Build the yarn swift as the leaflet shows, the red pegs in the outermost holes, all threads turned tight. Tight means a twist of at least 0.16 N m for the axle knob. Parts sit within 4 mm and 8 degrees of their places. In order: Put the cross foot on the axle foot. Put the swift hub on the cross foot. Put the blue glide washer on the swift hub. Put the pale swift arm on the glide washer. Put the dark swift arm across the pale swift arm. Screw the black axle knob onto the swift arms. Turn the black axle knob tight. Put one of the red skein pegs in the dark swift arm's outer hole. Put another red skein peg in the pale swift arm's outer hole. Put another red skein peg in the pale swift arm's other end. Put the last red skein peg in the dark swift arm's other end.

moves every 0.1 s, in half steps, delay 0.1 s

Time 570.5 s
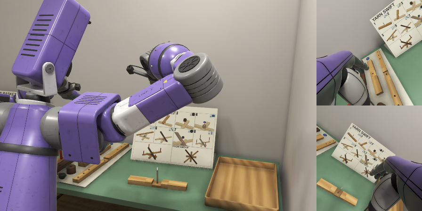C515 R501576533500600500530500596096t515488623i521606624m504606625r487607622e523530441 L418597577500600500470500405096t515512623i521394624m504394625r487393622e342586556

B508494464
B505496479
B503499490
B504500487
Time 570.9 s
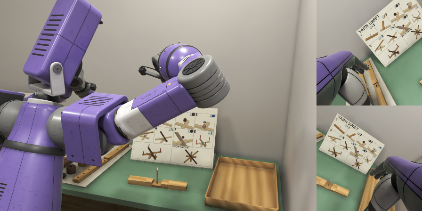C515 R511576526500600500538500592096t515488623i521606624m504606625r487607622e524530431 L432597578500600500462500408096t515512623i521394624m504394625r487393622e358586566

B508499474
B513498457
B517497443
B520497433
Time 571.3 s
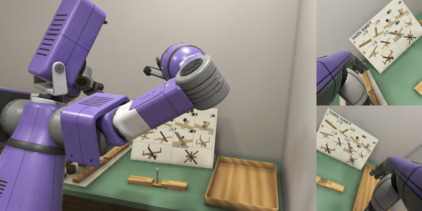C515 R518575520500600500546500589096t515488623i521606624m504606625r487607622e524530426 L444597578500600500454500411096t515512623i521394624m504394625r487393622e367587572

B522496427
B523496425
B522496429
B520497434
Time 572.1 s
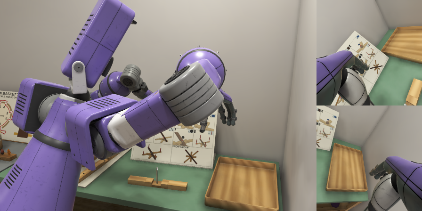C515 R544576490500600500575500566096t515488623i521606624m504606625r487607622e514530399 L496597571500600500425500434096t515512623i521394624m504394625r487393622e422586593

hold
hold
hold
hold
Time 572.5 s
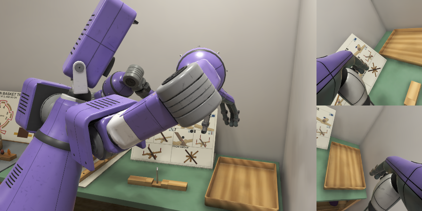C515 R544575488500600500576500565096t515488623i521606624m504606625r487607622e513530397 L497597570500600500424500435096t515512623i521394624m504394625r487393622e426586593

hold
hold
hold
L479514520t500496501i500504501m500504500r500505500e462498510
L459528542t500490501i500510501m500510500r500510500e423504517
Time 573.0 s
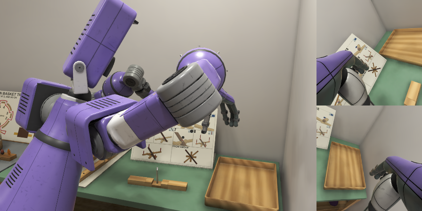C515 R544575488500600500576500565096t515488623i521606624m504606625r487607622e513530397 L498597570500600500424500435096t515512623i521394624m504394625r487393622e426587593

L435542562500504500500t500490501i500512501m500512500r500512500e381512518
L426550573500512500500t500488500i500512500m500512500r500512500
L416556583500524500500t500497500i500501500m500501500r500506500
L411560587500534500500t500487501i500506501m500503500r500505500
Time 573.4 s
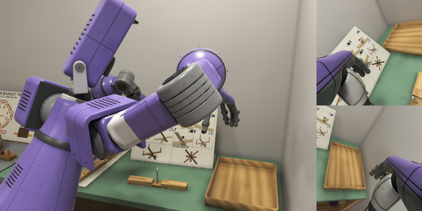C515 R544575488500600500576500565096t515488623i521606624m504606625r487607622e513530397 L486605581500600500422500438078t515500624i521408626m504406625r488406622e404588596

L408562588500540500500t500496500i500504500m500504500r500503500
L410562589500542500500t500491500i500504500m500503500r500503500
L412560590498540499500t501483499i500509500m500506500
L412558590498540499500t500501500i500499500m500501500
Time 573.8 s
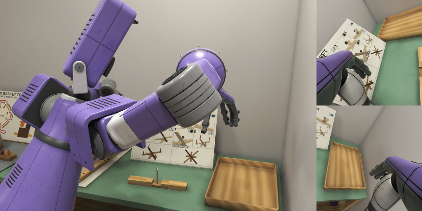C515 R544575488500600500576500565096t515488623i521606624m504606625r487607622e513530397 L467618599499600500408499462065t515492625i521413626m504410625r488411622e371581590

L411560591501540498500t499507500i500499500m500502500
L412560590501538498500t499511500i500496499
L411562591500540500500
L412560590500542500500
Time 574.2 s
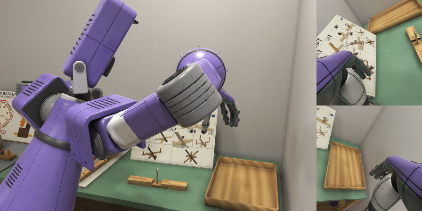C515 R544575488500600500576500565096t515488623i521606624m504606625r487607622e513530397 L448630618500600499401500489064t515492625i521413626m504412625r488412622e360571584

L413562588502542501500
L413562588503540499500
L422562578503538499500e558562525
L438558562502532501500
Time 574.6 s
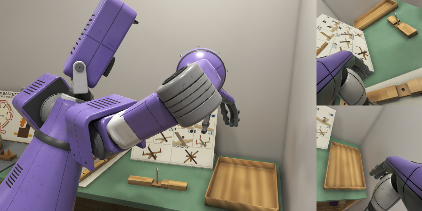C515 R544575488500600500576500565096t515488623i521606624m504606625r487607622e513530397 L430643636500600500402500517066t515494625i521413625m504413625r488412622e364579586

L460546541501522503500
L478540521501514503500
L490522510
L498508503
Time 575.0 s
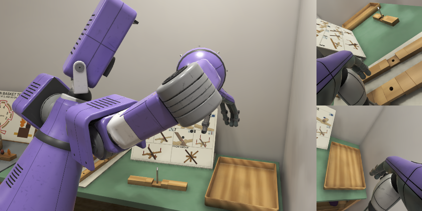C515 R544575488500600500576500565096t515488623i521606624m504606625r487607622e513529397 L420653646501600499406501534066t515494625i521413625m504413625r488412622e377589590

hold
hold
L500512500t500499500i500504500m500503500r500503500
L500524500t500496500i500506500m500505500r500505500
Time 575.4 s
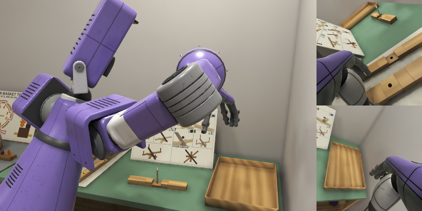C515 R544575488500600500576500565096t515488623i521606624m504606625r487607622e513529397 L419654646500600500406500535066t515494625i521413625m504413625r488412622e378589591

L500536500m500505500r500505500
L500540500t500496500i500505500m500505500r500505500
L500536500501500503500t500497500i500505500m500505500r500505500
L500526500t500497500i500505500m500505500r500505500
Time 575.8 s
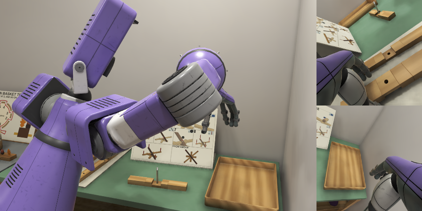C515 R544575488500600500576500565096t515488623i521606624m504606625r487607622e513529397 L419661646500600500406500535056t515490625i521419625m504418625r488418622e381593591

L500512500t500496500i500505500m500505500r500505500
Lt500496500i500505500m500505500r500505500
L500500500t500496500i500505500m500505500r500505500
Lt500495500i500504500m500505500r500505500
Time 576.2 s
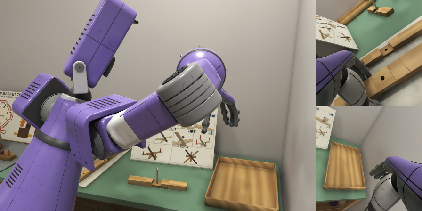C515 R544575488500600500576500565096t515488623i521606624m504606625r487607622e513529397 L419664646499600500406499535047t515487625i521425625m504424625r488423622e383594591

Lt500495500i500499500m500505500r500505500
Lt500495500m500505500r500505500
Lt500499500i500501500m500501500r500505500
Lt501488498i500508499m500503499r500502500
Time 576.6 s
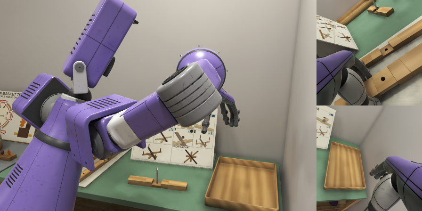C515 R544575488500600500576500565096t515488623i521606624m504606625r487607622e513529397 L419664646499600500406499535039t515482625i521426625m504429626r488430622e383594591

L499498502t502476494i500514497m500506497r500503499
L499488502t503468491i500516496m500508497r500505499
L504476498t502470491m500508497
L520456482t502469491i499517496m500510497
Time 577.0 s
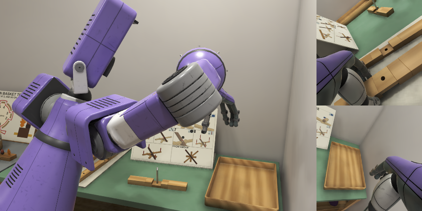C515 R544575488500600500576500565096t515488623i521606624m504606625r487607622e513529397 L419663646499600500406499535034t516480624i521430625m504430625r487431622e382594591

L540444462
L563454437t501470490i499517495
L581474417498498499500r501505499
L589488409
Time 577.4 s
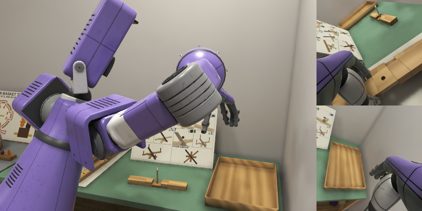C515 R544575488500600500576500565096t515488623i521606624m504606625r487607622e513529397 L425655641499600501406498535034t516480625i521430625m503431625r487432622e372588589

L591490410498496499500e487482498
L590490411t500470491
L589486413499496497500
L592484415
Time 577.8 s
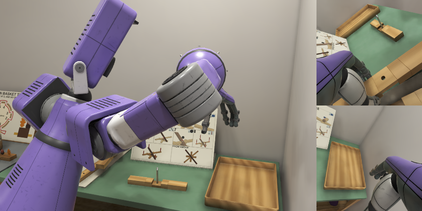C515 R544576488500600500576500565096t515488623i521606624m504606625r487607622e513530397 L443652623498600500406498533034t517479624i520430625m503431625r488432622e369585588

L594482416498496499500
L593478418498496499500t499469490
L595474418
L593472421498496499500
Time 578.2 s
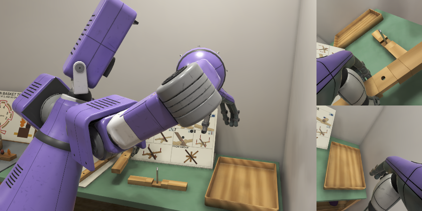C515 R544575488500600500576500565096t515488623i521606624m504606625r487607622e513530397 L465649603499600500405499530034t516479624i520430625m503431625r488432622e375589590

L596470420
L594470424498496499500e580526511
L596470423e589524508
L585482432501498498500t499470491e584524502
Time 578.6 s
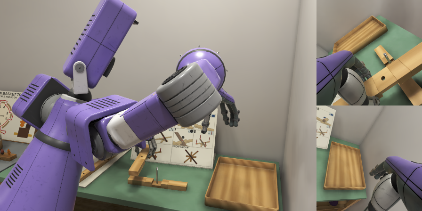C515 R544575488500600500576500565096t515488623i521606624m504606625r487607622e513530397 L485643587499600500404500528034t516479624i520430625m503431625r488432622e389596592

L570498444501498498500e571524495
L541518465
L519528484498498499500
L502522497
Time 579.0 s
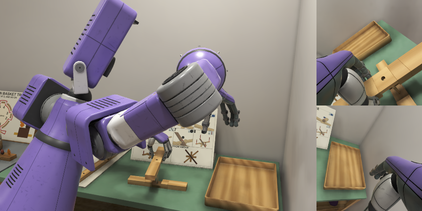C515 R544575488500600500576500565096t515488623i521606624m504606625r487607622e513529397 L499641576500600500404500527034t516479624i520430625m503431625r488432622e404601592

hold
L499500502
hold
L500500500t498469490m501509497r500505498
L500502500494506501500
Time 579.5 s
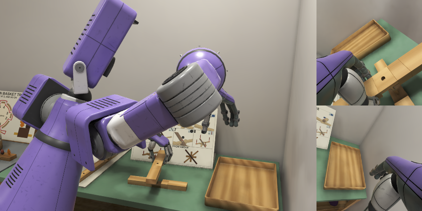C515 R544575488500600500576500565096t515488623i521606624m504606625r487607622e513530397 L500645575500600500403500526034t515480624i520430625m503431625r488432622e404602591

L500506500491510503500
L502506501
L500508500497502501500
L500508500
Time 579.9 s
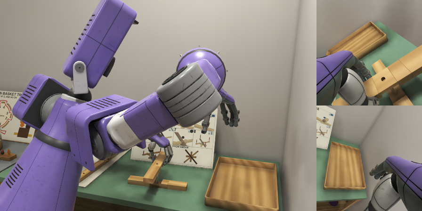C515 R544575488500600500576500565096t515488623i521606624m504606625r487607622e513530397 L500646575499600496405500530034t514480624i520430625m504431625r487431621e405602591

L499508502
L500508500
L500510500
hold
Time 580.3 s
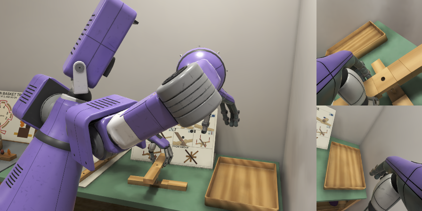C515 R544575488500600500576500565096t515488623i521606624m504606625r487607622e513530397 L500648575499600495405501530034t514480624i520430625m504431625r487431621e405603591

hold
hold
L498508499497498501500
L498518499497494501500
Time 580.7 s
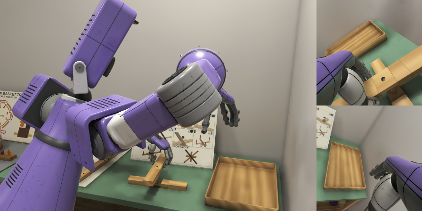C515 R544575488500600500576500565096t515488623i521606624m504606625r487607622e513530397 L500649575499600495405500530034t514480624i520430625m504431625r487431621e405603590

L498528499
L500534500
L500542500t501469491r501505499
L500540500
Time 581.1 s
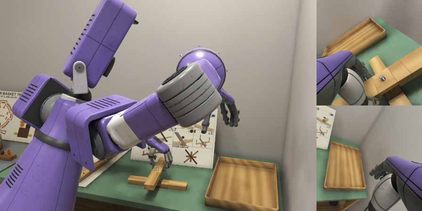C515 R544575488500600500576500565096t515488623i521606624m504606625r487607622e513530397 L500653574499600494404501528034t514480624i520431625m504431625r487431621e404606589

L500536500
L500532500
L500526500
L500520500
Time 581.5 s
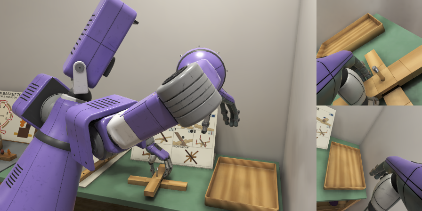C515 R544575488500600500576500565096t515488623i521606624m504606625r487607622e513530397 L500662575499600494404500528034t514480624i521431625m504431625r488431622e404609588

L500514500
L498512499
L500506500
L500504500
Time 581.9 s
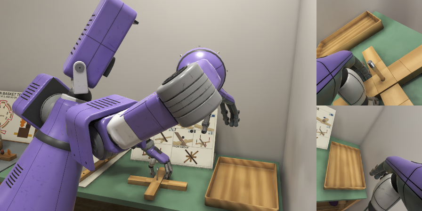C515 R544575488500600500576500565096t515488623i521606624m504606625r487607622e513530397 L500666575499600494404501528034t514480624i521431625m504431625r488431622e405610587

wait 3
Lt500484497i500508498m500505499r500502499
L500498500t499500500i500501500m500501500r500501500
Lt500501500i500499500m500499500r500499500
Lt500501500i500498500m500498500r500498500
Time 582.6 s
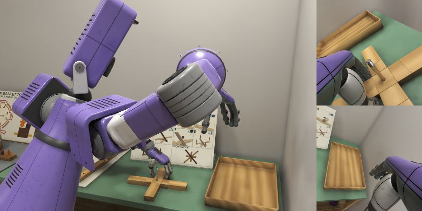C515 R544575488500600500576500565096t515488623i521606624m504606625r487607622e513530397 L500666575499600494404500528036t514481625i521430625m504430625r488431621e405610587

L500498500t500501500i500498500m500497500r500497500
L500494500t500502500i500497500m500497500r500497500
L500488500t500507499i500492500m500492500r500491500
L496478502t501510500i500487500m500487500r500487500
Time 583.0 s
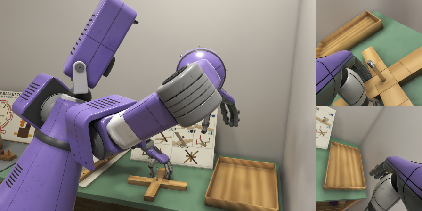C515 R544575488500600500576500565096t515488623i521606624m504606625r487607622e513530397 L500665574499600494404501528042t514484625i521427625m504427626r488427622e405610587

L477456506t501512500i500485500m500485500r500486500
L450442512t501508500i500490500r500490500
L413456520t500504500e415450517
L384480527t500501500
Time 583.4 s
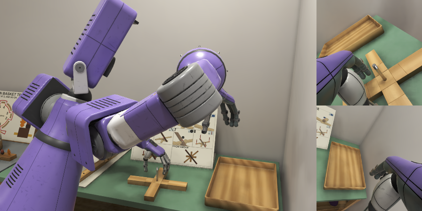C515 R545575488500600500576500565096t515488623i521606624m504606625r487607622e513530397 L495657576499600494404501528068t515495625i521412625m504412626r488413622e399606589

L369498529r500499500
L363502530t500499500
L367498528
L368496526
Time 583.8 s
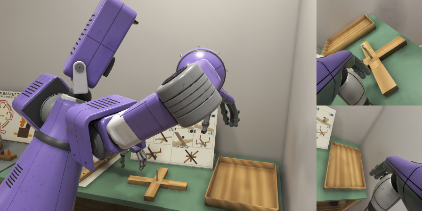C515 R544575488500600500576500565096t515488623i521606624m504606625r487607622e513530397 L466655582499600495404501528070t515496624i521411625m504410626r488410622e375592589

L368492523499498502500
L369490522500496500500
L364488521502492501500
L365488519504486501500e448396445
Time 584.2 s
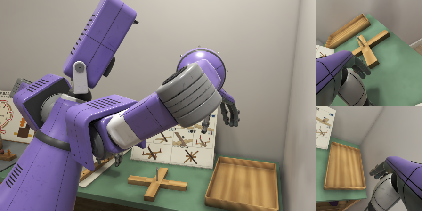C515 R544575488500600500576500565096t515488623i521606624m504606625r487607622e513530397 L438653587500600495403501526070t515496624i521411625m504410626r488410622e357569582

L367486518504484501500e448422435
L369486517504484501500
L383492514504486501500
L402500513503490499500e457494439
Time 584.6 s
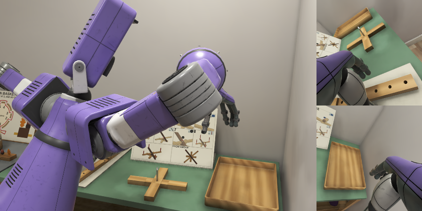C515 R544576488500600500576500565096t515488623i521606624m504606625r487607622e513529397 L410650590500600499401500514070t515496624i521411625m504410626r488410622e346551569

L427512508502494501500e466514455
L456520504e478522475
L479514502499498502500
hold
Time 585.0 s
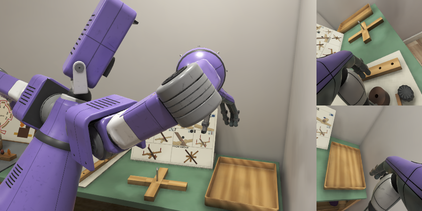C515 R544575488500600500576500565096t515488623i521606624m504606625r487607622e513530397 L397652592500600500401500510070t515496624i521411625m504410626r488410622e339552559

hold
L502500501502500501500
hold
L500500500
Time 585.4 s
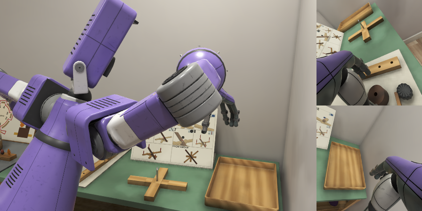C515 R544575488500600500576500565096t515488623i521606624m504606625r487607622e513530397 L397653592500600500400500509070t515496624i521411625m504410626r488410622e339552559

L500502500t500497500i500503500m500503500r500503500
L500512500t500495500i500505500m500505500r500505500
L499524502i500505500r500505500
L499534502t500496500i500505500m500505500r500505500
L499538502t500496500i500505500m500505500r500505500
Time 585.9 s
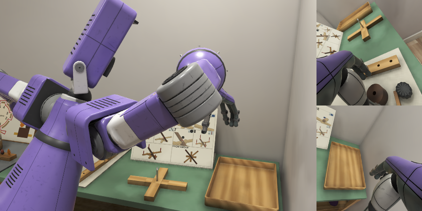C515 R544575488500600500576500565096t515488623i521606624m504606625r487607622e513529397 L397655592500600500400500510062t515492624i521415625m504415626r488415622e339554560

L500534500t500496500i500505500m500505500r500505500
L500526500t500496500i500505500m500505500r500505500
L500514500t500496500i500505500m500505500r500505500
Lt500496500i500505500m500506500r500505500
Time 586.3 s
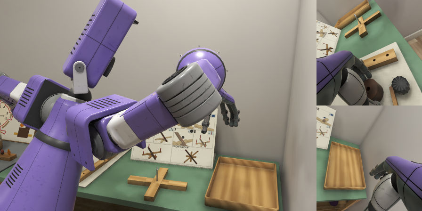C515 R544575488500600500576500565096t515488623i521606624m504606625r487607622e513530397 L396662592500600500400500510051t515487624i521421625m504420626r488421622e340558563

Lt500496500i500505500m500506500r500505500
Lt500496500i500505500m500506500r500505500
Lt500496500i500505500m500506500r500505500
Lt500496500i500505500m500506500r500505500
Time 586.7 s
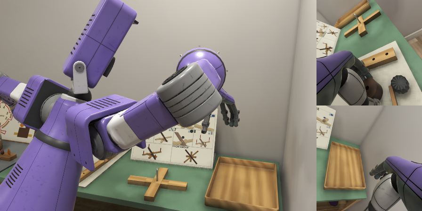C515 R544575488500600500576500565096t515488623i521606624m504606625r487607622e513530397 L397663592500600500400500510040t515483624i521427625m504428626r488427622e340559563

Lt499500500i500505500m500501500r500505500
Lt500495499i500502499m500502499r500506500
Lt501482497i500507498m500505498
Lt503472493i500512496m501508497
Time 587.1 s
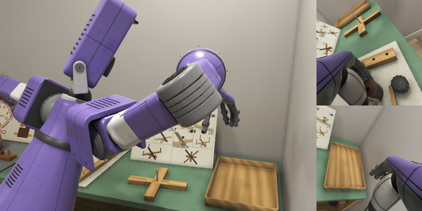C515 R544575488500600500576500565096t515488623i521606624m504606625r487607622e513530397 L397662592500600500400500510037t515483625i521431626m504430626r488433622e340559563

Lt502478495i500511497
Lt501479495i500512497m501510497r500501500
hold
Lr500501500
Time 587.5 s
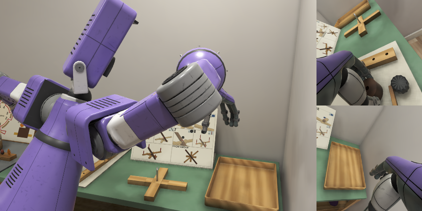C515 R544575488500600500576500565096t515488623i521606624m504606625r487607622e513529397 L396662592500600500400500510034t515479624i521431625m504430626r488436622e340559563

Li499512497
L500498500
L500488500
L506476499
L530456492
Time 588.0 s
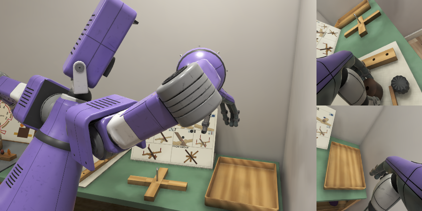C515 R544575488500600500576500565096t515488623i521606624m504606625r487607622e513530397 L397662592500600500400500510034t515479624i522431625m504430626r488437622e340558563

L561442481
L594452472
L615472467
L616484466
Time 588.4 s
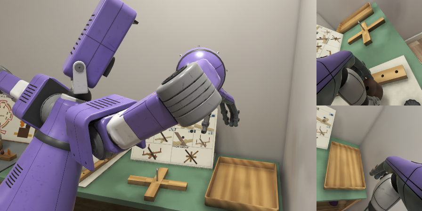C515 R544575488500600500576500565096t515488623i521606624m504606625r487607622e513529397 L405653590499600500400499509034t515479624i522431625m504430626r488437622e342552564

L606488469t502479495e554502559
L604488469499500497500t502478495i499513497
L598488470499502497500t502476494i499514497
L595486471t503473492i499515495m500511496
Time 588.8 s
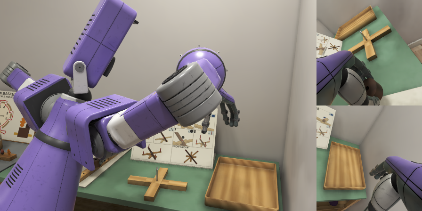C515 R544575488500600500576500565096t515488623i521606624m504606625r487607622e513529397 L431649582499600500401499510034t516479624i521431625m504430626r488437622e353552577

L602484471t502475493i499514496
L618480469501498498500t502478495i499513497m500510497
L625474470t502479495i499512497
L632468467t502478494i499513496e601664523
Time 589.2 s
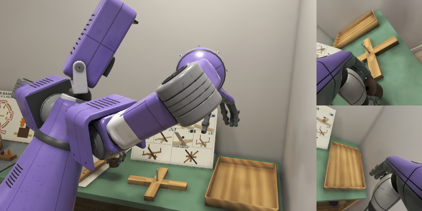C515 R544575488500600500576500565096t515488623i521606624m504606625r487607622e513529397 L453646576500600500401500511033t516479624i521431625m504430626r488437622e359573584

L630464466t502474493i499515496m501511497
L630462466503500499500t502471491i499516495m501511496
L622468467t502470491i499517495m501512496
L608480470
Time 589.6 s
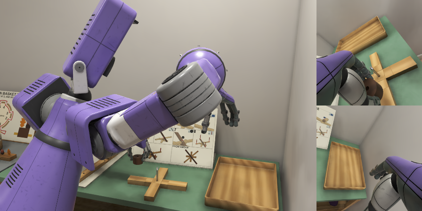C515 R544575488500600500576500565096t515488623i521606624m504606625r487607622e513529397 L480639570500600500401500510033t516479624i521431625m504430626r488437622e384602588

L578502478
L540524488
L512528496
Lt501474493i500515496m501511496
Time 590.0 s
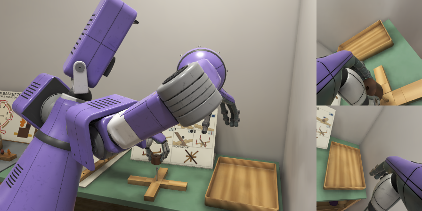C515 R545576488500600500576500565096t515488623i521606624m504606625r487607622e513529397 L497638565500600501401500510033t516479624i520431625m504430626r488437622e404610586

L500504500t500479495i500512497m501509497
hold
Lt500479495
L500504500
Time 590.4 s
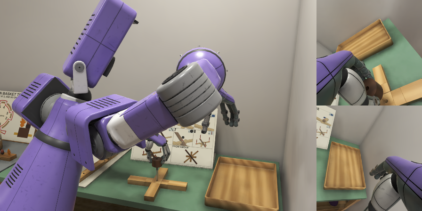C515 R544575488500600500576500565096t515488623i521606624m504606625r487607622e513529397 L498640565500600501401500510033t516479624i521431625m504430626r488437622e404611586

L502508501501500498500
L502510504
L501510503
L500508500
